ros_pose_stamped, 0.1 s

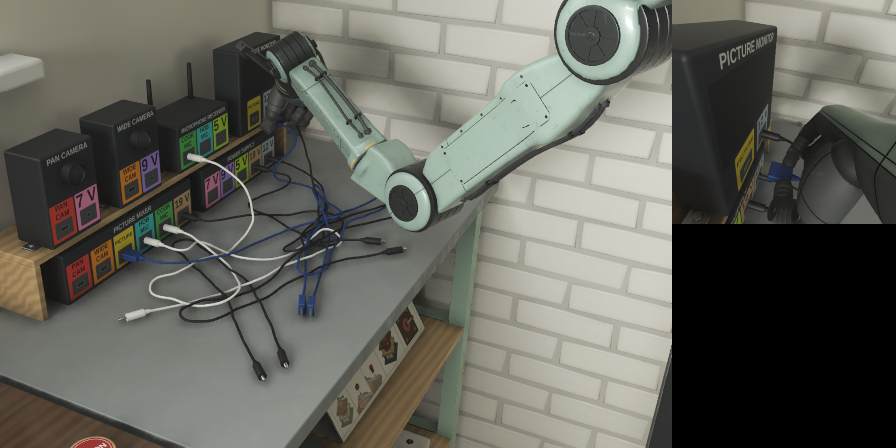R 735 -331 120, 46 -5 -88, -8 -100 2, 5, tips 22 39 128, 24 73 130, 8 54 76, -13 52 68. Base. Camera -47 1004 707, 39 -80 -46, -90 -45 2
pose: {position: {x: 0.7355, y: -0.3314, z: 0.1201}, orientation: {x: 0.970, y: -0.038, z: 0.239, w: 0.018}}
gripper: {position: 0.0049}
thumb: {thumb_x: 0.0216, thumb_y: 0.0393, thumb_z: 0.1278}
index: {index_x: 0.0239, index_y: 0.0726, index_z: 0.1305}
middle: {middle_x: 0.0083, middle_y: 0.0541, middle_z: 0.0762}
ring: {ring_x: -0.0134, ring_y: 0.0520, ring_z: 0.0679}
base: {forward: 0.0000, left: 0.0000, turn_left: 0.000}

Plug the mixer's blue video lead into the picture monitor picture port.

pose: {position: {x: 0.7465, y: -0.3299, z: 0.1209}, orientation: {x: 0.983, y: -0.052, z: 0.178, w: -0.003}}
gripper: {position: 0.0000}
thumb: {thumb_x: 0.0262, thumb_y: 0.0663, thumb_z: 0.1121}
index: {index_x: 0.0301, index_y: 0.0463, index_z: 0.1126}
middle: {middle_x: 0.0083, middle_y: 0.0536, middle_z: 0.0768}
ring: {ring_x: -0.0133, ring_y: 0.0516, ring_z: 0.0680}
